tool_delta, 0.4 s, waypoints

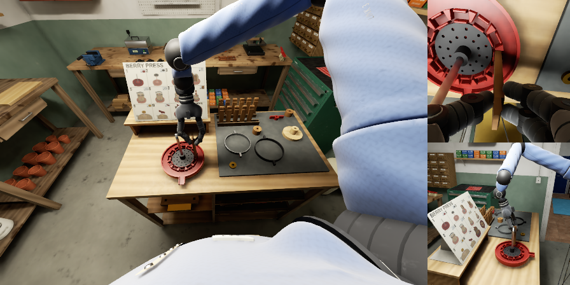R -97 508 438, 8 93 -37, 99 -3 13, 7, tips 0 -16 176, 15 14 178, -15 13 178. Base. Head -10 50. Camera 1539, 0 77 64, 100 0 0

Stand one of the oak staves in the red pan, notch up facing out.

R505499510500500500493t500511496i500491496m500490496 B500501500 E503500
